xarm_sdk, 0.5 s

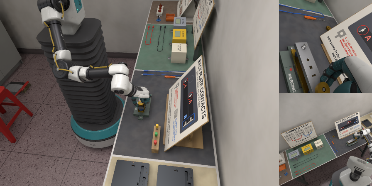R 486 -438 89, -1 0 -100, 78 63 -1, 31, tips 15 24 125, 23 70 125, 6 70 125, -10 41 66, -21 40 59. Base. Camera 624 -1134 877, -14 69 -71, 99 15 -5
arm.set_servo_cartesian([485.9, -438.2, 89.0, -179.4, -0.2, 128.9])
arm.set_gripper_position(277)
arm.move_thumb(15.0, 23.8, 124.6)
arm.move_index(23.4, 70.2, 125.3)
arm.move_middle(5.8, 70.0, 125.0)
arm.move_ring(-9.7, 40.6, 65.8)
arm.move_little(-21.2, 39.8, 58.7)
base.move(0.0, 0.0, 0.0)

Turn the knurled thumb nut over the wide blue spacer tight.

arm.set_servo_cartesian([488.0, -437.6, 89.9, -180.3, -0.3, 172.6])
arm.set_gripper_position(278)
arm.move_thumb(14.4, 24.6, 124.5)
arm.move_index(23.5, 69.6, 125.4)
arm.move_middle(5.8, 70.1, 124.9)
arm.move_ring(-9.7, 39.8, 65.8)
arm.move_little(-21.2, 38.8, 59.7)
